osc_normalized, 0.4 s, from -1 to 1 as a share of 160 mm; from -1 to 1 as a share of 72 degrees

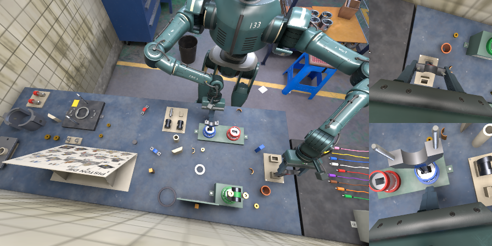R 414 10 892, 41 10 -91, 26 -97 0, 0. L 566 396 971, 32 10 -94, 26 -97 -1, 66. Base. Camera 814 56 1697, -37 -19 -91, -38 92 -4

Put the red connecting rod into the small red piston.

[-0.041, -0.433, 0.264, -0.006, -0.001, 0.000, 0.42, -0.075, -0.328, 0.356, 0.000, 0.000, 0.000, 0.03, 0.000, 0.000, 0.000]
